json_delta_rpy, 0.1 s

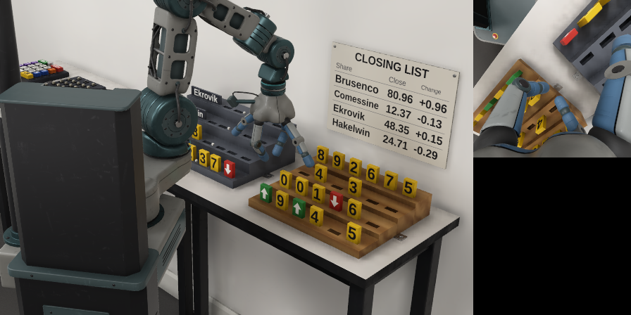R 416 -255 64, 2 1 -100, 82 -58 1, 21, tips 0 -20 157, 124 0 138, 0 20 158, -124 0 138. Base. Camera -1149 -449 764, 90 16 -41, 18 -98 1

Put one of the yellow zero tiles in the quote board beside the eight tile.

{"arm": {"position": {"x": -14.4, "y": -19.4, "z": -2.1}, "rotation": {"roll": -0.1, "pitch": 0.1, "yaw": 0.3}}}
